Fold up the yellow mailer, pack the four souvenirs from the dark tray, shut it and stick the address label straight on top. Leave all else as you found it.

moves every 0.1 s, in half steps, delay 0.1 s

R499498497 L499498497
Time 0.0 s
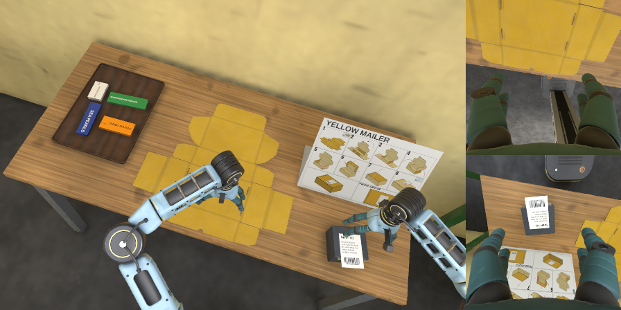C560 R628753337500600500401500511112t519434631i519566631m481566631r481434631e671711274 L519762360500600500599500489112t519566631i519434631m481434631r481566631e460719312

R499494497 L499494497
R499484497e499484502 L499484497e502486501
R499468497e499468502 L499468497e502470501
R501450498e499452502 L501450498e502454501
R499436497e497444503 L499436497e504444501
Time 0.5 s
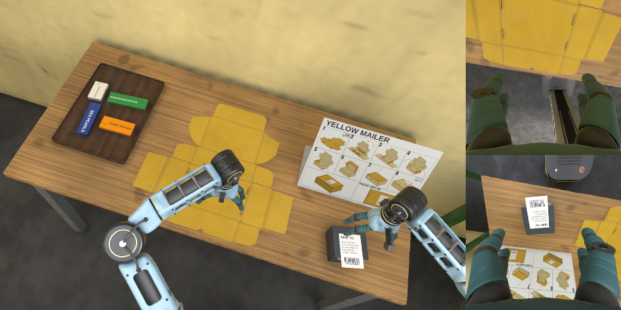C560 R628751337500600500401500511112t519434631i519566631m481566631r481434631e671709274 L519760360500600500599500489112t519566631i519434631m481434631r481566631e460717312

R499434497e497442503 L499434497e504442501
R499438497e497444503 L499438497e504444501
R499446497e499448504 L501446498e503448503
R501446498e499446504 L501446498e503446503
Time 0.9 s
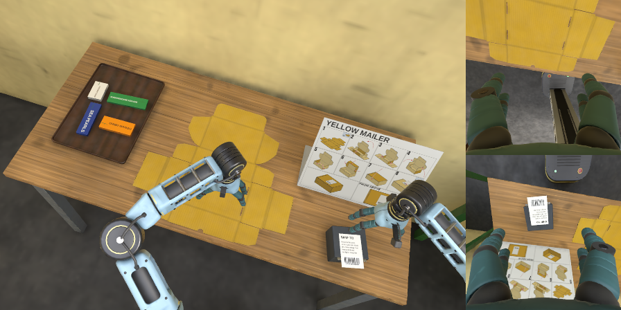C560 R628741337500600500401500511112t519434631i519566631m481566631r481434631e671700274 L518750360500600500599500489112t519566631i519434631m481434631r481566631e460708312

R501444498e499444502 L501444498e501444503
R501442498e499442502 L499442497e502442501
R499444497e499444502 L499444497e502444501
R499444497e499446502 L499446497e502446501
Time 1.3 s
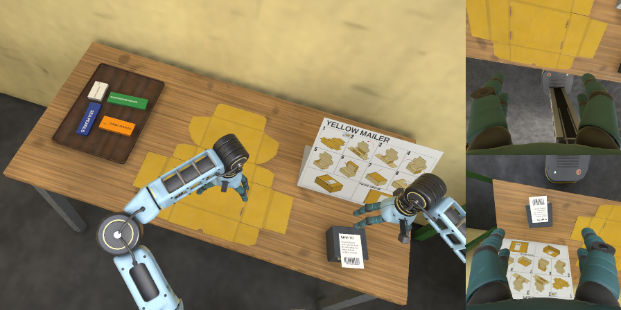C560 R629732337500600500401500511112t519434631i519566631m481566631r481434631e671691274 L519741360500600500599500489112t519566631i519434631m481434631r481566631e460699312

R499448497e499448502 L499450497e501448503
R499458497e501450503 L499458497e499452502
R499474497e501464503 L499474497e499466502
hold
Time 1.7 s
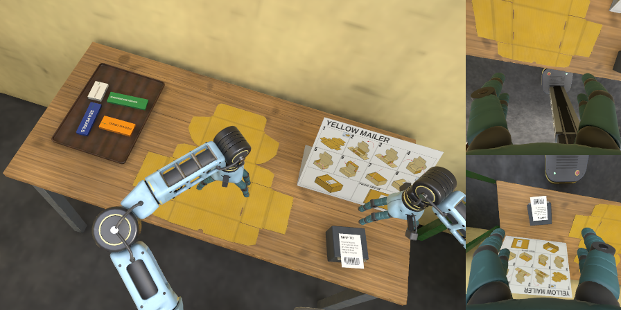C560 R629723337500600500401500511112t519434631i519566631m481566631r481434631e671683274 L519732360500600500599500489112t519566631i519434631m481434631r481566631e460690312

hold
hold
hold
B502504499
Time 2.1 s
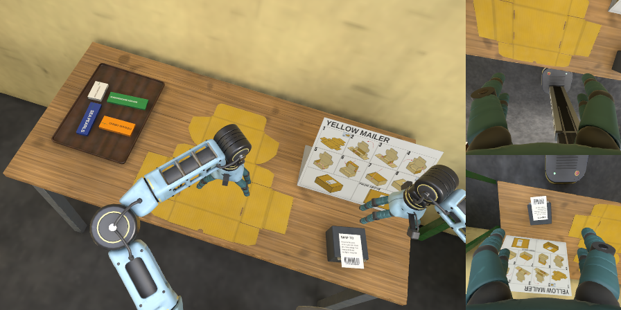C560 R628722337500600500401500511112t519434631i519566631m481566631r481434631e671680274 L519731360500600500599500489112t519566631i519434631m481434631r481566631e460688312

B506512496
B511522493
B516532490
B520541487
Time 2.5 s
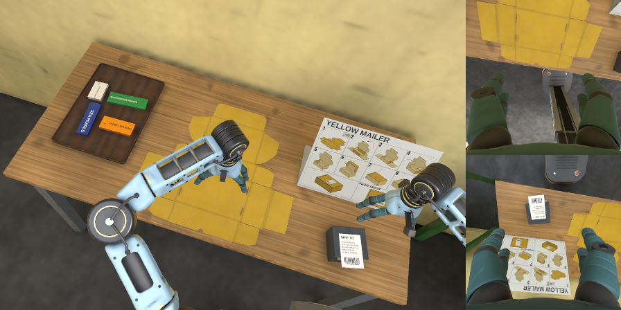C560 R625722339500600500401499513112t519434631i519566631m481566631r481434631e667680276 L516731364499600500599501487112t519566631i519434631m481434631r481566631e456688316

B524548485
B527554483
B530559482
B531561480
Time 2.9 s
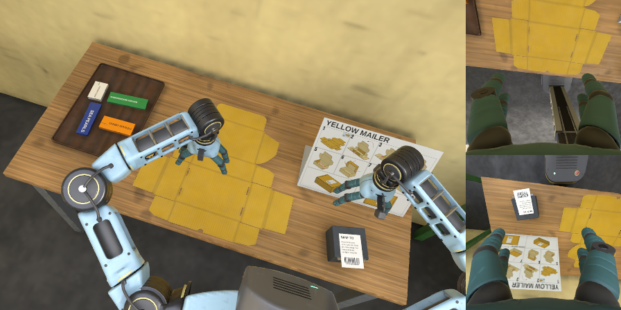C560 R609722349500600500402500517112t519434631i519566631m481566631r481434631e651680283 L501731379500600500599500483112t519566631i519434631m481434631r481566631e442688332

B531562480
B531561481
B529559482
B527554483
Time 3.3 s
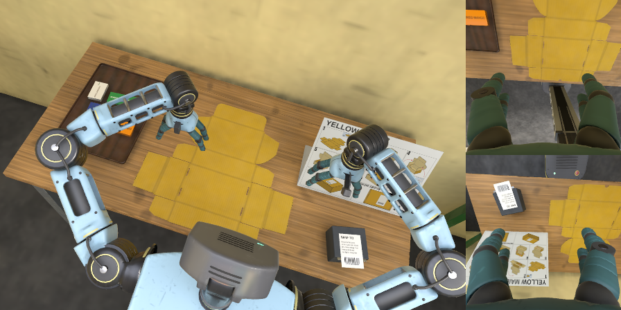C560 R592722362500600500403500523112t519434631i519566631m481566631r481434631e629680294 L485731398500600500597500477112t519566631i519434631m481434631r481566631e423688355

B524548485
B521541487
B516532489
B511523493
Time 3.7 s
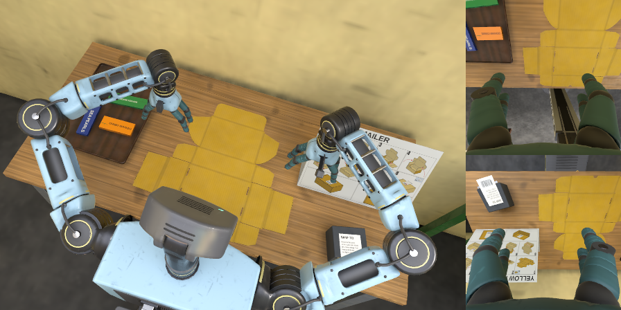C560 R579722373500600500404500527112t519434631i519566631m481566631r481434631e613680303 L474731413500600500596500473112t519566631i519434631m481434631r481566631e410688373

L505496493 B506512496
hold
hold
hold
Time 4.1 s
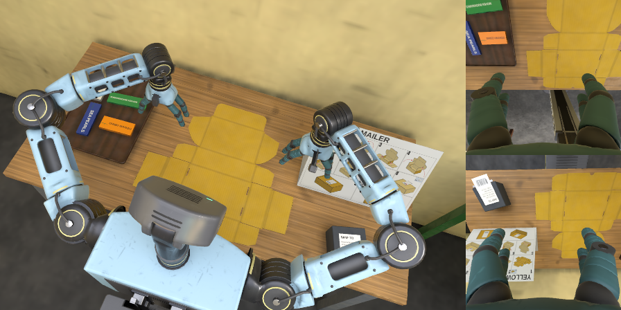C560 R576722375500600500404500528112t519434631i519566631m481566631r481434631e608680305 L472731416500600500596500472112t519566631i519434631m481434631r481566631e406688379

hold
hold
hold
hold
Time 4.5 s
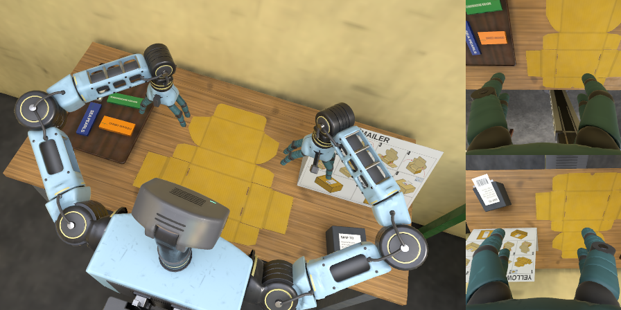C560 R576722375500600500404500528112t519434631i519566631m481566631r481434631e608680306 L472731416500600500596500472112t519566631i519434631m481434631r481566631e406688379

hold
hold
hold
hold
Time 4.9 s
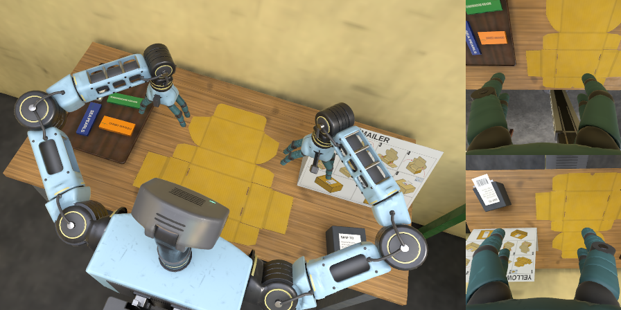C560 R577722374500600500404500528112t519434631i519566631m481566631r481434631e608680306 L472731416500600500596500472112t519566631i519434631m481434631r481566631e406688379

hold
L507504494498498495500
L525512486491492486500
L555526474481484471500
L588534461467472453500
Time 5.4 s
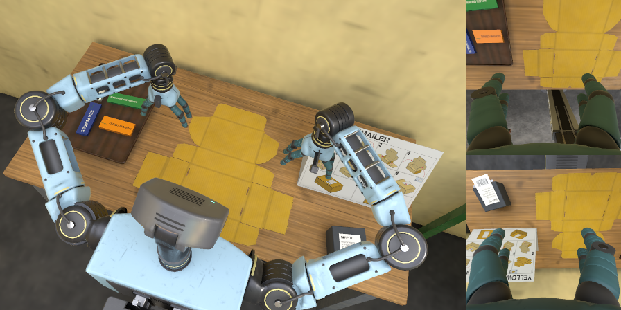C560 R576722375500600500404500528112t519434631i519566631m481566631r481434631e608680306 L474732415504600497597495474112t519566631i519434631m481434631r481566631e406688379

L621536448450456436500
L645524440429438423500
L658502445406418415500
L658474467380398411500e490604509
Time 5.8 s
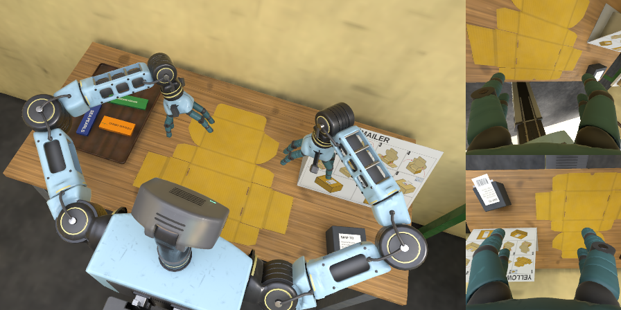C560 R577722375500600500404500528112t519434631i519566631m481566631r481434631e608680306 L495737407540588476591460505112t519566631i519434631m481434631r481566631e406696382

L643450508353382414500e489618502
L610442564328368419500e484626492
L565458628308362426500e480628479
L516502675297360433500e478626468
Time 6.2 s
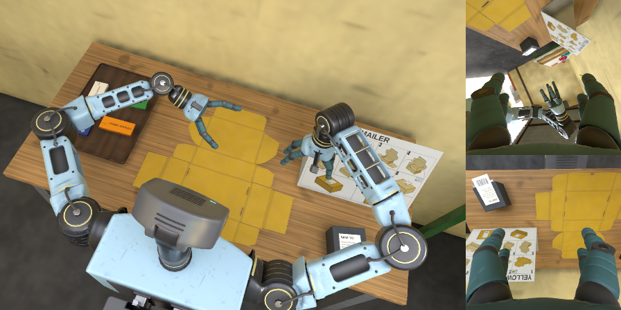C560 R577722375500600500404500528112t519434631i519566631m481566631r481434631e608680306 L520729409591531472538467586112t519566631i519434631m481434631r481566631e405712383

L472556695298364440500e483620461
L442608684309372446500
L427644652327382453500
L422662607348390461500e505588464
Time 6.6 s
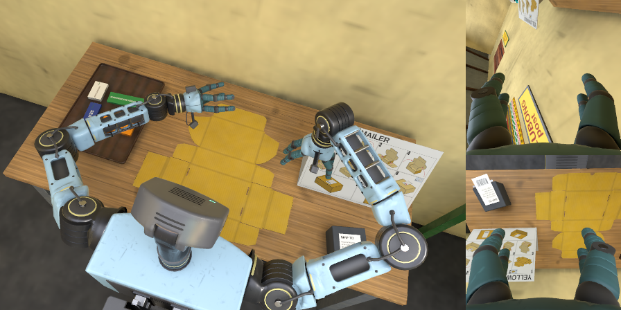C560 R576722375500600500404500528112t519434631i519566631m481566631r481434631e608680306 L517736440594499534475567571112t519566631i519434631m481434631r481566631e402730378

L421666566368400469500
L424658531387408476500
L425644506404416482500
L432626487420426486500
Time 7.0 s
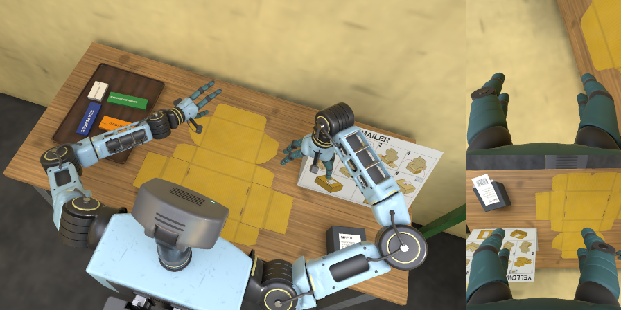C560 R577722375500600500404500528112t519434631i519566631m481566631r481434631e608680306 L503762453565524572474596491112t519566631i519434631m481434631r481566631e403743372

L441606475435438490500
L453582471449450493500
L464556476465464497500
L479532483479478498500
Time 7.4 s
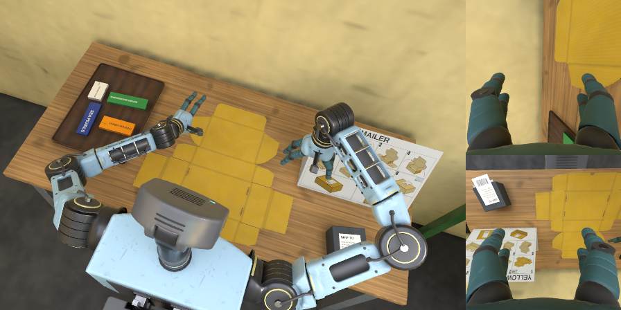C560 R577722375500600500404500528112t519434631i519566631m481566631r481434631e608680306 L494780449542548577490587451112t519566631i519434631m481434631r481566631e405751367

L488516491
hold
hold
hold
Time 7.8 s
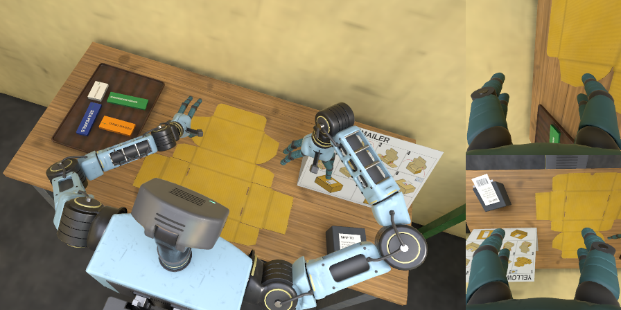C560 R577722375500600500404500528112t519434631i519566631m481566631r481434631e608680306 L492783448537553576494583445112t519566631i519434631m481434631r481566631e405752366

hold
hold
L499498497
L500496496
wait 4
R496502500501500503500
R484508509502496507500
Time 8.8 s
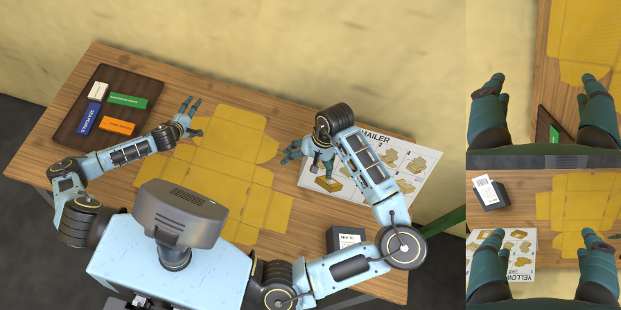C560 R577722375500600500404500528112t519434631i519566631m481566631r481434631e608680306 L492783448537553576494583445112t519566631i519434631m481434631r481566631e405752366

R467520519504494517500
R448530534506490528500
R428540547510488540500e504534534 L498500499
R409546559514488553500e508550541
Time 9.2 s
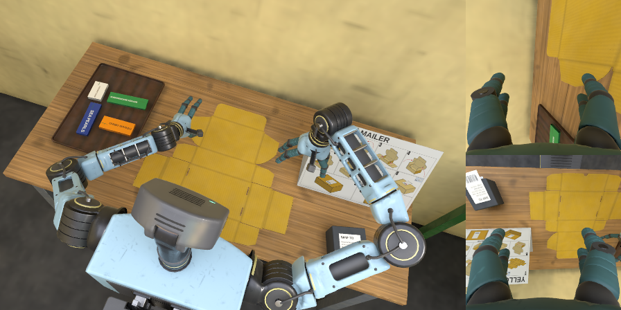C560 R572725377493600501404492525112t519434631i519566631m481566631r481434631e608681308 L492783448537553576493583445112t519566631i519434631m481434631r481566631e405752366

R392550570518490565500e508562546
R382548579523496575500e509576544
R378544588526502583500e508588541
R384536597528514590500e504600540 L499498497
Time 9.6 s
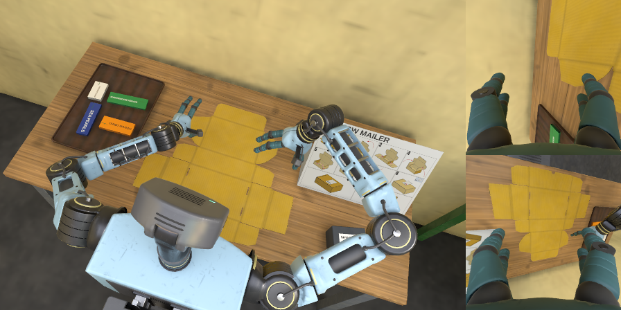C560 R555732388461592507410461518112t519434631i519566631m481566631r481434631e609690315 L492783448537553576493583445112t519566631i519434631m481434631r481566631e405752366

R397530606528526594500e502612533
R417522616531540598500e497624525
R443514626536556597500
R476504634539574594500
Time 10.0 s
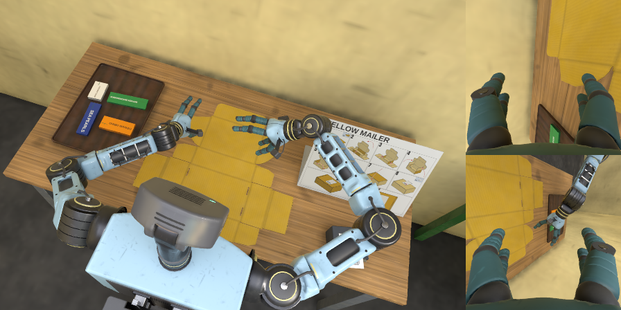C560 R536737406424560524442420517112t519434631i519566631m481566631r481434631e608706322 L492782448537553576494583445112t519566631i519434631m481434631r481566631e405752366

R515500634538590585500e485626494
R552510621531602570500e482618487
R584534601517608551500
R605566572498610533500e476598478
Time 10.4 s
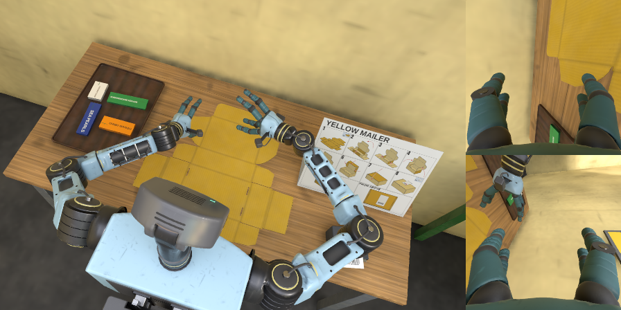C560 R534736428425512565494401512112t519434631i519566631m481566631r481434631e606725322 L492783448537553576493583445112t519566631i519434631m481434631r481566631e405752366

R613600541480604518500e473590475
R610628510463594507500e472584472
R598646480449580500500e472574472
R580650458441566497500e474564473
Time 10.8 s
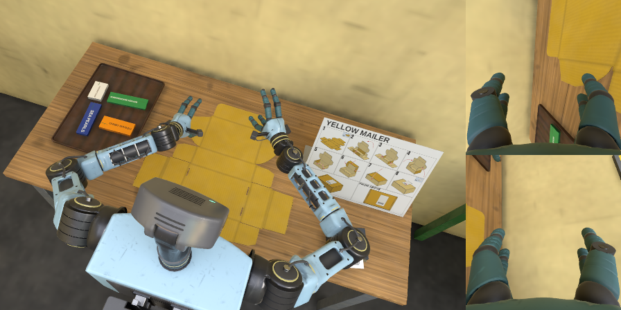C560 R552749439471509595516402514112t519434631i519566631m481566631r481434631e603740318 L492783448537553576494583445112t519566631i519434631m481434631r481566631e405752366

R563642443442550495500e477552476
R545624438446538494500e480542479
R529600442455526495500e484532485
R518570453465518495500e488522491
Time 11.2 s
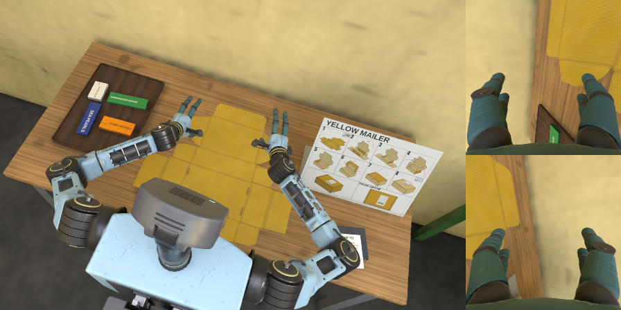C560 R565773432501539592522410538112t519434631i519566631m481566631r481434631e600749313 L492783448537553576494583445112t519566631i519434631m481434631r481566631e405752366

R510542469477510498500e493512497
R504518484
hold
hold
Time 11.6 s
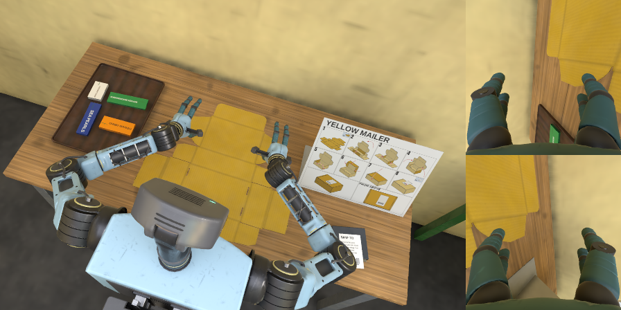C560 R568782426509552585524416549112t519434631i519566631m481566631r481434631e599751312 L492783448537553576494583445112t519566631i519434631m481434631r481566631e405752366

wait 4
R500498496
hold
hold
R499498497
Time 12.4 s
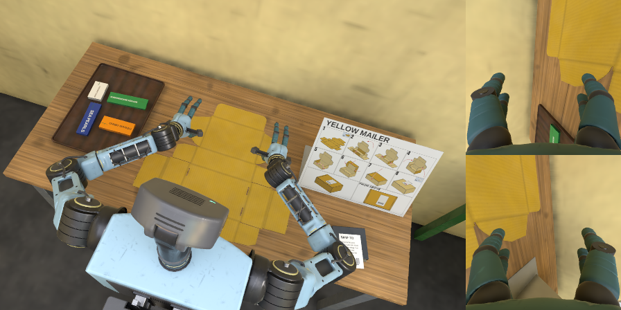C560 R568783426509553584524417550112t519434631i519566631m481566631r481434631e599751312 L492783448537553576494583445112t519566631i519434631m481434631r481566631e405752366

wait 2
R500530500 L502530501
R503560503 L503562503
R502586505 L504586506
R502588505 L503590503e523524490
